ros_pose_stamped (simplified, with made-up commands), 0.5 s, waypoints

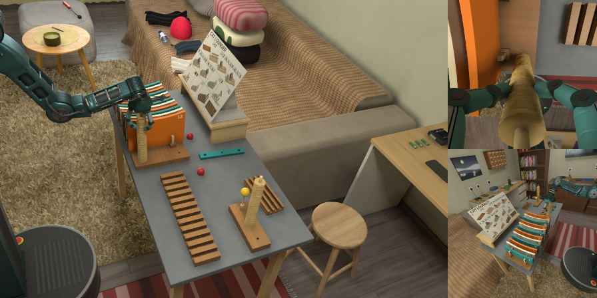R 526 52 986, 0 1 -100, -46 -89 -1, 32, tips 0 -25 151, 22 13 152, -20 11 151. Base. Camera 237 -1200 2014, 36 66 -66, 91 -39 11
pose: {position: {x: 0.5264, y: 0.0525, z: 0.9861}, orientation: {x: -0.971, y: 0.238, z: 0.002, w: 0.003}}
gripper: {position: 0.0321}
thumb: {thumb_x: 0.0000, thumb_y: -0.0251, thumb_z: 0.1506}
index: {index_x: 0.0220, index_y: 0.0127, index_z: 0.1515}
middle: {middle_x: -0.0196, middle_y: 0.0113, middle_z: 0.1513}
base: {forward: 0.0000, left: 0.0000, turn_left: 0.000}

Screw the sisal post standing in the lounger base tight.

pose: {position: {x: 0.5267, y: 0.0532, z: 0.9873}, orientation: {x: -0.819, y: 0.573, z: 0.002, w: 0.003}}
gripper: {position: 0.0326}
thumb: {thumb_x: 0.0000, thumb_y: -0.0263, thumb_z: 0.1506}
index: {index_x: 0.0230, index_y: 0.0127, index_z: 0.1515}
middle: {middle_x: -0.0207, middle_y: 0.0114, middle_z: 0.1514}
base: {forward: 0.0002, left: 0.0000, turn_left: 0.000}
